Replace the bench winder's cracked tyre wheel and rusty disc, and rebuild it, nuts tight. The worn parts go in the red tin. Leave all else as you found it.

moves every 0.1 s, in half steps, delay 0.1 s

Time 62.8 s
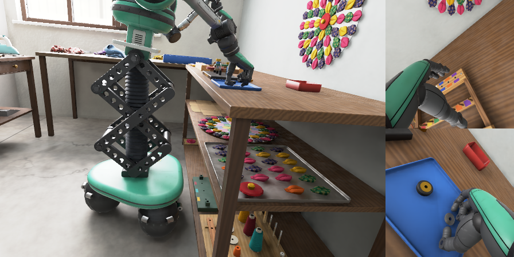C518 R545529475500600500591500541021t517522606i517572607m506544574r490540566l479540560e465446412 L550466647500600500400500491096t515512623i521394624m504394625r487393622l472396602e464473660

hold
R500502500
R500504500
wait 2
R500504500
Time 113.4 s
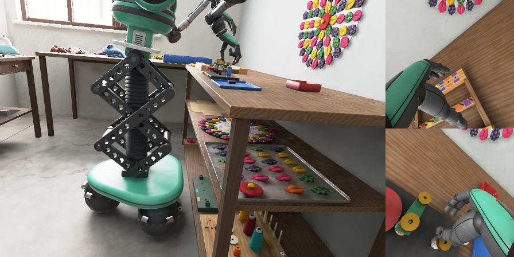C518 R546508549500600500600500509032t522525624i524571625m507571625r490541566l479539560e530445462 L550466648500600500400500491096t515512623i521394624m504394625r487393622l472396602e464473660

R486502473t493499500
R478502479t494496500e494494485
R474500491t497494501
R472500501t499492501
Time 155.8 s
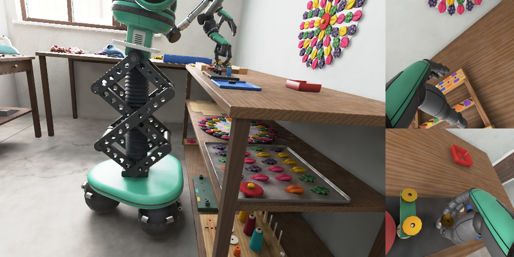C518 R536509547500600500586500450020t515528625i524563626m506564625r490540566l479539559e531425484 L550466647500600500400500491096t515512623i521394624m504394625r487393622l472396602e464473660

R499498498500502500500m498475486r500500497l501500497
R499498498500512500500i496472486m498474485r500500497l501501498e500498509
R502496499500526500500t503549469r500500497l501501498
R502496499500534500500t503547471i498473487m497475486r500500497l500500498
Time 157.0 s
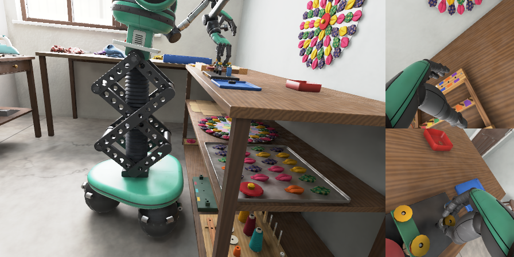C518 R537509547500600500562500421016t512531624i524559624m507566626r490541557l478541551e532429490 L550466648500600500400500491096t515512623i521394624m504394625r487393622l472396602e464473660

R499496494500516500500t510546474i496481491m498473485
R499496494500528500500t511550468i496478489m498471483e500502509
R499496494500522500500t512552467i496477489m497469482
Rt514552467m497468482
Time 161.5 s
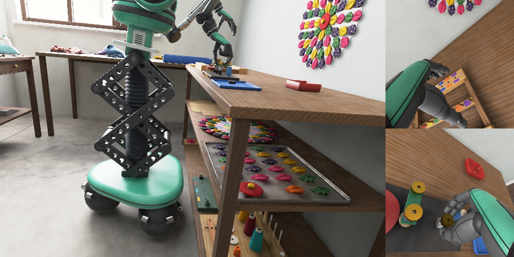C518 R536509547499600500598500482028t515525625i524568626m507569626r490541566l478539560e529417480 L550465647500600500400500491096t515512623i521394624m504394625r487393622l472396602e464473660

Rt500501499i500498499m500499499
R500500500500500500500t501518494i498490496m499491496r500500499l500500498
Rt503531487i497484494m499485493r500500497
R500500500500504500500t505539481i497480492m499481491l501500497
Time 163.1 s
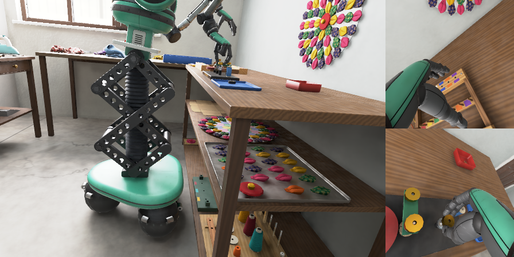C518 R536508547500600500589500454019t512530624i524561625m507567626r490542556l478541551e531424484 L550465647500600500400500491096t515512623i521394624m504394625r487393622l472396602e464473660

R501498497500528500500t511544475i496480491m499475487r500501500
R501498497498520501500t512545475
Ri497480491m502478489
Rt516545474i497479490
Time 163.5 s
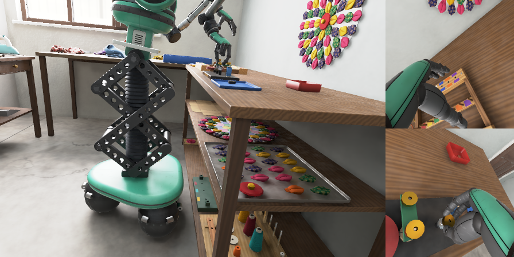C518 R536508548500600500582500443015t510531623i523560625m499563624r490543557l478541551e532426486 L550466648500600500400500491096t515512623i521394624m504394625r487393622l472396602e464473660

Rt516543476i497480491m506480490
R502498495500506500500t514538481i497482493m505482492
R501498493500520500500t514532486i500486495m505485494r499500499
R502498495500528500500t513525490i498489496m503488495
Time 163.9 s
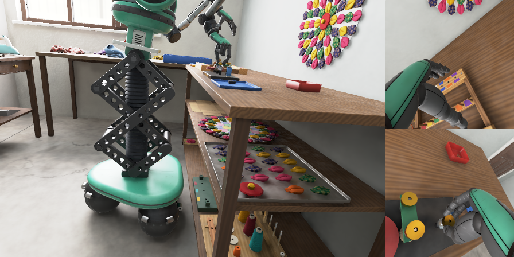C518 R536508547500600500582500442016t511531624i523561625m503564625r490543556l478541551e532426486 L550466648500600500400500491096t515512623i521394624m504394625r487393622l472396602e464473660

R503498497500520500500t513520493i497492497m500491496
Rt512515496i497495498m500493497
R502498495500504500500t508511497i498497499m500494498
Rt499512497i498497499m501491497
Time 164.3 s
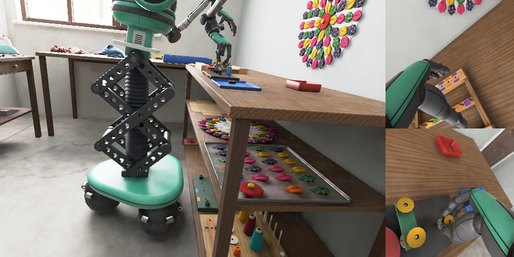C518 R537508547500600500573500432014t520533624i524559624m505565625r489543556l478541551e532428488 L550466648500600500400500491096t515512623i521394624m504394625r487393622l472396602e464473660

R498498496500504500500t499522492i498492497m500486494r500500501
R498500496500518500500t501537481i497483493m500480490l501500501
R498500496500528500500t502544475i497479491m499477488
R498498496498518501500
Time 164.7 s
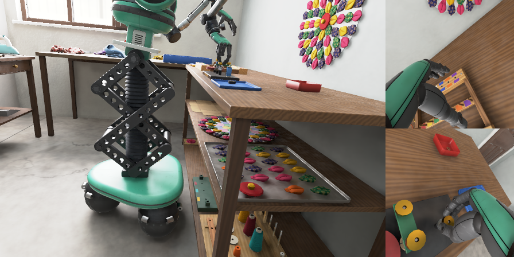C518 R537508547500600500569500428015t520532624i524559624m506564625r489543557l478541551e532429488 L550466647500600500400500491096t515512623i521394624m504394625r487393622l472396602e464473660

R498498496498506501500t502543476i495483492m498476488r500500499l500500499
Rt495528485i495490495m499475487
Rt495524489i496491497m501481492
R489500496t496517491i497490496m502485493
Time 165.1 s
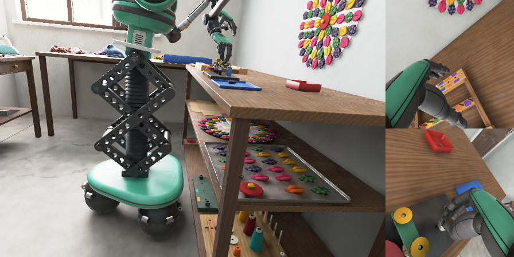C518 R538508547501600500563499422000t525546620i524554623m503561625r490543556l478541551e532430489 L550466648500600500400500491096t515512623i521394624m504394625r487393622l472396602e464473660

R490494498t494509496i498495498m500490495r500500502l500499501
R490486498t491494502i500503501m501498499r500499503l501499503
R490476498501500502500t490485504i501509501m501503500r500498508l501498507e497482497
R488472498t489484504i501507501m501502500r500499505
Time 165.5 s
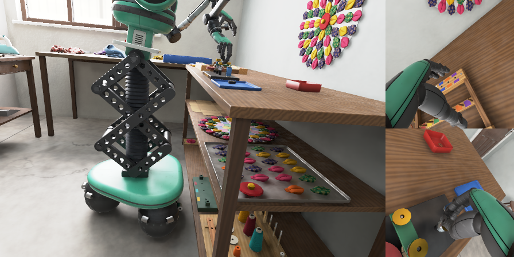C518 R538507547501600500562499422000t526545620i523556624m505561625r490542558l478541552e532429489 L550466647500600500400500491096t515512623i521394624m504394625r487393622l472396602e464473660

R496480500t494483503i500510501m501509501
R500490500t498490501i500507501r500500502l500500502
Rm500505500r500500502l500500502
hold
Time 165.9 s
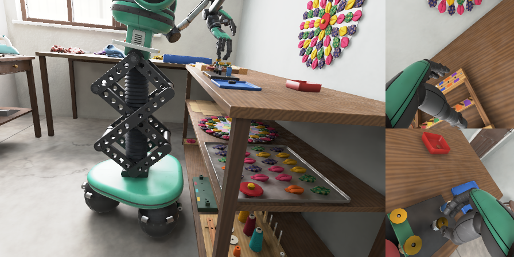C518 R537503547500600500562500422026t515526625i523567625m507568625r490541563l478539558e531426488 L549465647500600500400500491096t515512623i521394624m504394625r487393622l472396602e464473660

Ri500501500r500500501
Rr500499501
R498500501500490500500l501500500
R497500499500456500500
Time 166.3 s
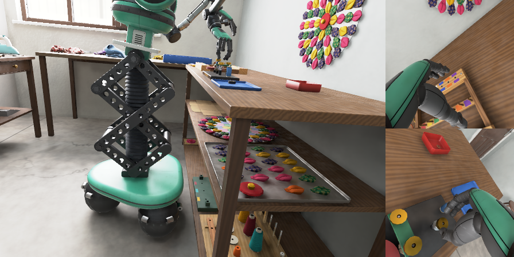C518 R537503547500600500562500422030t515524624i524569626m506569625r490541565l478539560e531426488 L550466647500600500400500491096t515512623i521394624m504394625r487393622l472396602e464473660

R495498498500420500500
R495498498499406498500e491468439
R496498500501404497500
R498498501502404499500e480476419
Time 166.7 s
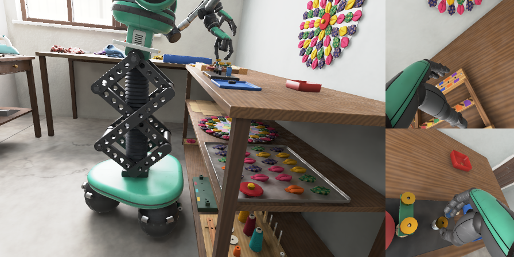C518 R536503547500600500592500461030t515524624i524569626m506569625r490540566l479539559e530422480 L550466647500600500400500491096t515512623i521394624m504394625r487393622l472396602e464473660

R500500500500412500500
R499504498500448500500
R500510500
R501518502
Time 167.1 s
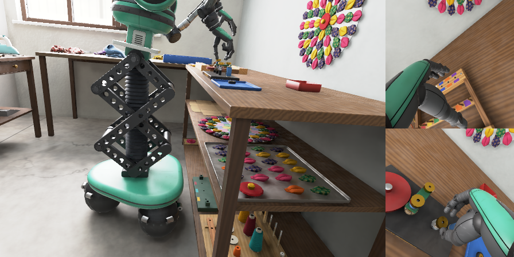C518 R536503546500600499598500519030t515524624i524569626m506569625r490540566l479539559e527419465 L550465647500600500400500491096t515512623i521394624m504394625r487393622l472396602e464473660

R500522500500500500500
R499520498
R500516500t500504500i500496500m500497500
R500508500t500505500i500494500m500496500
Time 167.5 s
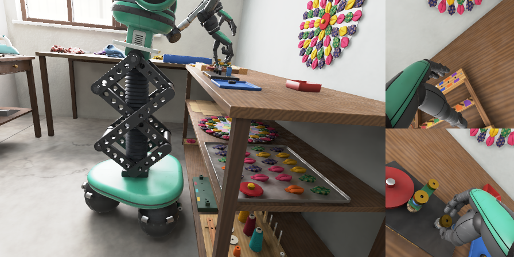C518 R536507547500600500598501520030t515524624i524569626m506569625r490540566l479539559e528422466 L550466647500600500400500491096t515512623i521394624m504394625r487393622l472396602e464473660

Rt500505500i500494500m500496500
Rt500505500i500494500m500495500
Rt501512497i499493498m500495498
Rt504532487i497483494m499486494r500500498l500500498
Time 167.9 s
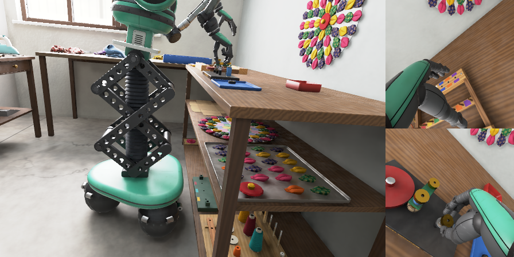C518 R536508547500600500598500520021t515528625i524564626m507565626r490540566l479539559e528422466 L550466647500600500400500491096t515512623i521394624m504394625r487393622l472396602e464473660

R500500500500504500500t507548473i496474488m499477488r500500497
R498500501500516500500t507547472i496474488m499477488l501500497e504500520
R499498503500528500500t507545476m497478489r500500497
R500498504500534500500t508543476i498474489r500500497l501501497
R502496504500534500500t509542477i495475489m503481491
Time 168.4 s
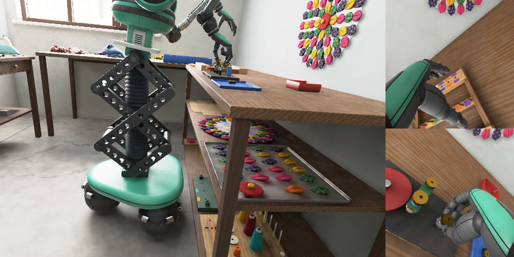C518 R535509546500600500600500509016t512531624i525563626m502562624r490540563l479539557e529423469 L550465647500600500400500491096t515512623i521394624m504394625r487393622l472396602e464473660

R501496506502534499500t510536482i493480492m502484493r500500497l500500498
R502496506500530500500t511529488i490490496m502486494l500500498e505502531
R504494505500518500500t512523491i491491496m502489495r500501497l500500498
Rt514518494i493491496m501488495l500501498
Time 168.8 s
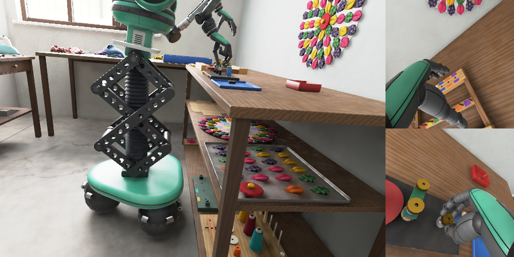C518 R535509547500600500599500485014t508533623i529559625m505566625r490540559l479540554e531425476 L550465647500600500400500491096t515512623i521394624m504394625r487393622l472396602e464473660

Rt517517495i495492497m500488496r500501498
Rt515516495i496493497m500489496r500501499l500501499
R501496497500506500500t506525490i497488495m500483492r500502499l500501499
R501498497500518500500t506541478i496479490m499476487l500501500
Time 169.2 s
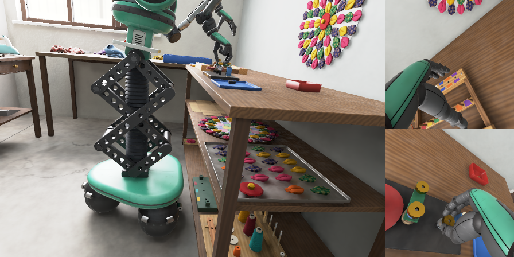C518 R536508547500600500598500483017t518531624i524560625m506566626r490541557l478541552e531424477 L550466648500600500400500491096t515512623i521394624m504394625r487393622l472396602e464473660

R501498497500528500500t507549469i496474487m499471484
R501498497500520500500t508549468
R498498494t507549468i498475488l500500499
Rt498527480i498479490m498477487
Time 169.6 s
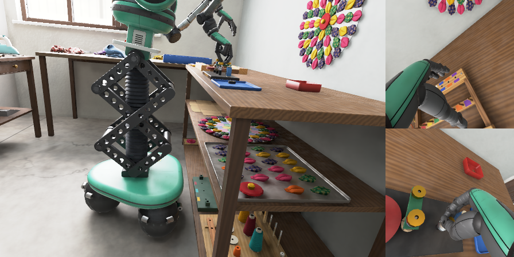C518 R538509548501600500595499469000t525552617i521554623m507560624r490543556l478542552e531426479 L550466648500600500400500491096t515512623i521394624m504394625r487393622l472396602e464473660

Rt497525483i498480491m499480489
R485494496t497521487i498481492m499481490
R486488497t495511495i498487495m499487494r500499502l501500501
R487482499t491491504i499498499m501498499r500499504l501499503
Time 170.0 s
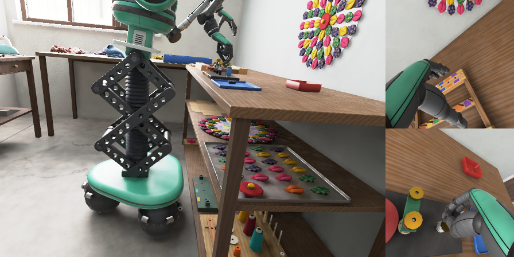C518 R538508547501600500595500469000t526553617i523557625m505559624r490543556l478542551e531426479 L550466647500600500400500491096t515512623i521394624m504394625r487393622l472396602e464473660

R488476498t490478507i501506500m501504500r500498505l501498507
R490476502t490480507i501503501m501503501l500498505
R496482502t494480504i501508501m501508501r500500502
R500490500t498488501i501508500m501508500r500500502l500500502
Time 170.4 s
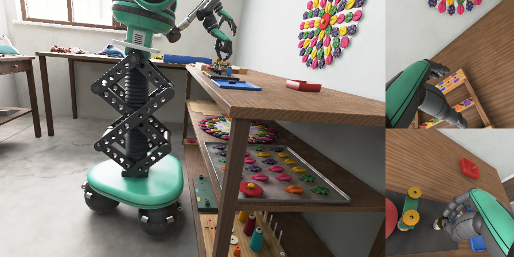C518 R536504547500600500595500469010t517537623i523561625m506562625r490541561l479539556e531424478 L549465647500600500400500491096t515512623i521394624m504394625r487393622l472396602e464473660

R502496499m500506500
Ri500504500m500503500r500500502
Rr500500502l501500501
hold
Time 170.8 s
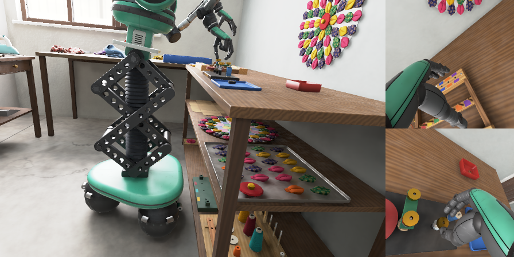C518 R536503547500600500595500469029t515525624i524569625m506569625r490541564l478539558e531424478 L550466647500600500400500491096t515512623i521394624m504394625r487393622l472396602e464473660

Rr500500502l500500501
R498506496500492500500r500499501
R499512494500482500500
R498516496500478500500e498498486
R499520498500480500500e498498494
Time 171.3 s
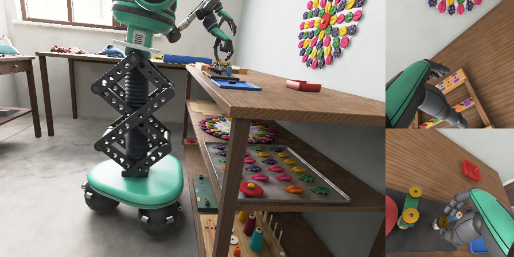C518 R536504547500600500597500475030t515525624i524570625m506569625r490540566l478539559e530424476 L550466647500600500400500491096t515512623i521394624m504394625r487393622l472396602e464473660

R500520500
R500516500
hold
R500502500
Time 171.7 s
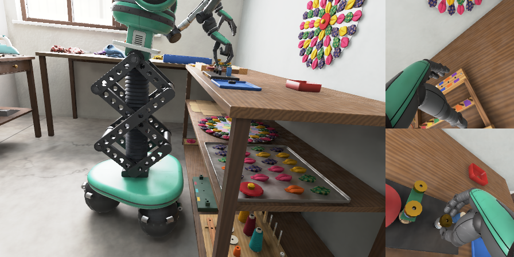C518 R536508546500600500599500484030t515525624i524570625m506569625r490540566l478539559e530424475 L550466647500600500400500491096t515512623i521394624m504394625r487393622l472396602e464473660

R500500500i500499500
Rt500505500i500493500m500494500
Rt500510500i500489500m500490500
Rt501514497i499493498m500493498r500500499l501500499
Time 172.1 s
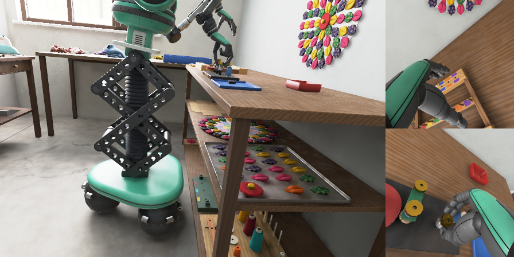C518 R536509546500600500599500483024t515527624i524566626m506566625r490540566l478539559e531425475 L550466647500600500400500491096t515512623i521394624m504394625r487393622l472396602e464473660

Rt504533487i497485494m499485493r500500497l501500498
Rt507548471i496477488m498477486l501500497
Rt507549469i496475488m498475486r500500497
R500498500500508500500t507550468i496473488m497473485r500500497l500500498
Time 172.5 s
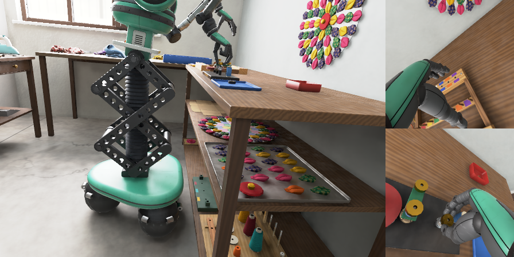C518 R536509546500600500599500483017t516531624i524562625m510565625r490540563l479539557e531425475 L550466647500600500400500491096t515512623i521394624m504394625r487393622l472396602e464473660

R501496502500522500500i493476489r500500497l500500498
R503496501500530500500i491479490m496472485r500500497l500500498
R504496498500534500500t510548470i493480491m498473485r500500497l500501498
R503496497499536498500t511544474i492490496m499475487l500501498
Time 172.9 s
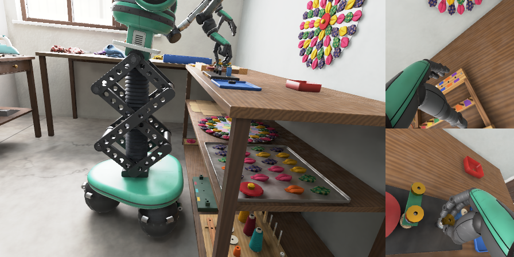C518 R536509548499600500595501468012t510533623i528552621m506567625r491540560l479540554e531426478 L550466648500600500400500491096t515512623i521394624m504394625r487393622l472396602e464473660

R504494494500536500500t513540478i494495498m499476489r500501498l500501498
R503496488498528501500t511536482i497491496m498476490l500501498
Rt512534483
Rt513534484i498493497m501476490r499501499
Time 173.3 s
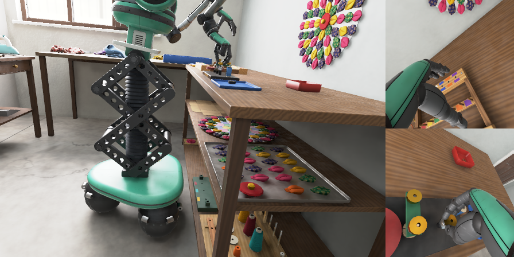C518 R536509549500600500586500450012t506534622i523552622m504569626r491541557l478541552e532429484 L550466648500600500400500491096t515512623i521394624m504394625r487393622l472396602e464473660

Rt513533485m501477490l500501499
Rt512531487i499495497m500479491
Rt505516495i499497498m499489496
Rt499500500i499500500m499500500r501500501l500499501
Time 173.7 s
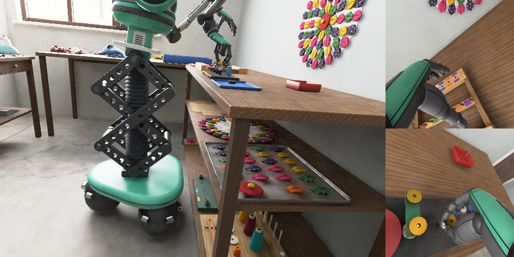C518 R536509549500600500586500450012t506533623i523552622m505568626r490541557l478542551e532429484 L550466648500600500400500491096t515512623i521394624m504394625r487393622l472396602e464473660

Rt500499500i500501500m500501500
Rt501499499i500502500m499502500
Rt501499499i500503500m500502500
Rt501498500i500505501m500503500
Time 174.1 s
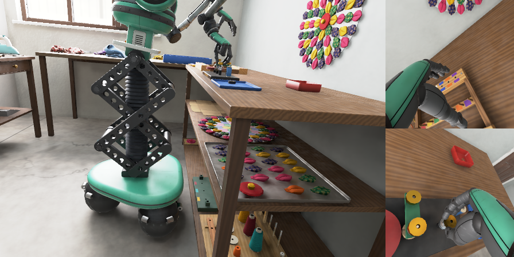C518 R537508549500600500586500449016t505530623i524552622m505571626r491541557l478541552e532429484 L550466648500600500400500491096t515512623i521394624m504394625r487393622l472396602e464473660

Rt501498500i500505501
Ri499502500m500501500
Rm500498500
Rt509499502i499506502m501495499r499499509l501498508
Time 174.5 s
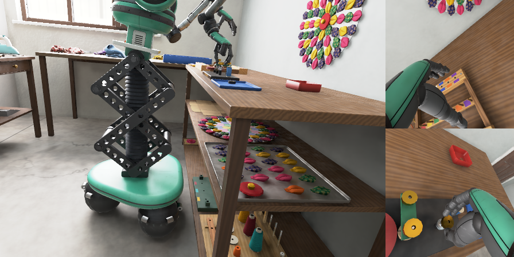C518 R537508547500600500586500448024t506527623i524560623m505573627r491541557l478541552e532429483 L550466647500600500400500491096t515512623i521394624m504394625r487393622l472396602e464473660

Rt509501502i500504502m501497499r499499508l501498507
Rt507505500i500501501m501497498r499500504l501499504
Rt503504499i500499500r500500498l500500499
R499490498t501503499r500500498
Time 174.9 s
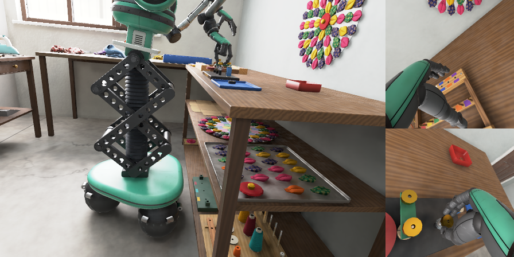C518 R536508547500600500586500448024t514527624i524564625m506568625r490540564l479539558e532429483 L550465647500600500400500491096t515512623i521394624m504394625r487393622l472396602e464473660

R497478497t501500500i500503500m500501500r500500501l501500500e497482493
R496464495t500497500i500505500m500502501r500500502l500500502e494476492
R497454497t500495501i500506500m500502501r500500502e494476487
R498456512500516500500r500500502l500500502e497488514
